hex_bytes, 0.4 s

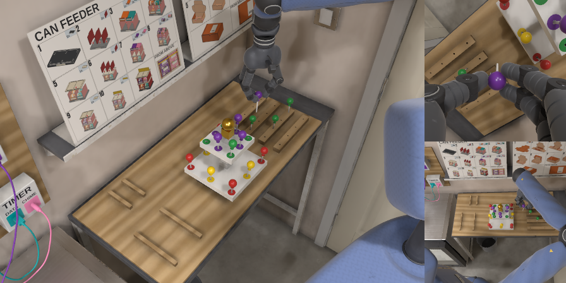R 152 828 1036, 1 100 0, -98 1 -21, 14, tips 0 -20 176, 15 16 177, -15 17 177. Base. Camera 1091, 1 71 70, 100 -1 0

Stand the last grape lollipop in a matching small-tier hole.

9CBC5773A8548097E7FFF8007F3800800800800800800800800800800
